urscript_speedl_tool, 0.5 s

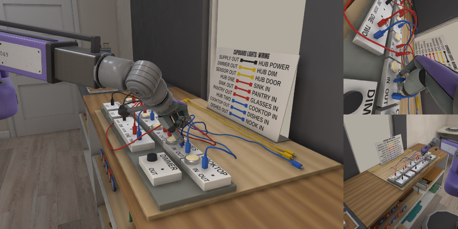R 19 296 709, 41 91 -5, 13 -1 99, 0, tips 9 41 121, 20 59 122, 6 33 70, -8 29 64, -17 31 57. Base. Camera 1212, 0 30 95, 100 1 0

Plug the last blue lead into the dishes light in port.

speedl(in_tool([0.006, -0.002, 0.013, 0.00, 0.00, 0.00]), a=5)
rq_move(255)
set_thumb([0.000, 0.000, 0.000])
set_index([0.000, 0.000, 0.000])
set_middle([0.000, 0.000, 0.000])
set_ring([0.000, 0.000, 0.000])
set_little([0.000, 0.000, 0.000])
set_base([0.000, 0.000, 0.000])
